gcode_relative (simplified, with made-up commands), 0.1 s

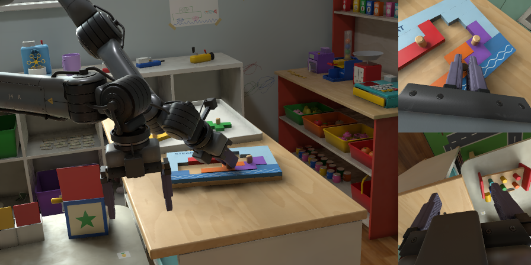R 590 -155 96, 1 4 -100, -83 -56 -3, 94. L 604 227 49, 22 71 -67, 95 -30 0, 13. Base. Camera 1104 -900 522, -43 85 -31, 90 44 -5

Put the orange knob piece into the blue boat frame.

T2 G91 G1 X-0.2 Y0.5 Z-0.3 A0.0 B0.1 C0.1 S0.0
